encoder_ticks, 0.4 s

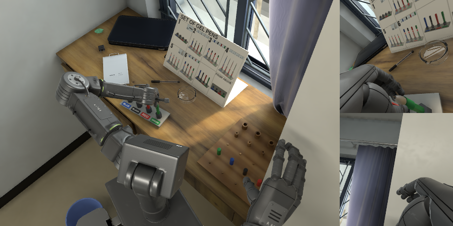R joints 54 143 14 123 -6 22 -153, 234 -120 1640, 53 74 -42, 65 -3 76, 81, tips 13 -10 103, 18 89 104, 3 90 105, -11 90 102, -24 88 86. L joints 52 112 -88 123 37 -52 101, 295 556 1009, 0 -1 -100, -51 -86 1, 14, tips 13 -26 105, 21 -52 106, 5 -53 105, -8 -34 55, -18 -33 50. Torso joints 842. Base. Camera 5 -276 2165, 22 53 -82, 87 -49 -8
2667,3676,2209,3448,1980,2294,305,81,13,-10,103,18,89,104,3,90,105,-11,90,102,-24,88,86,2641,3326,1046,3448,2469,1457,3199,14,13,-26,105,21,-52,106,5,-53,105,-8,-34,55,-18,-33,50,842,0,0,2048

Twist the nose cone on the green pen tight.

2668,3676,2209,3448,1980,2294,305,81,13,-10,103,18,89,104,3,90,105,-11,90,102,-24,88,86,2664,3257,1075,3437,2532,1238,3375,0,13,-28,104,20,-47,105,5,-48,105,-8,-34,54,-18,-33,49,842,0,0,2048
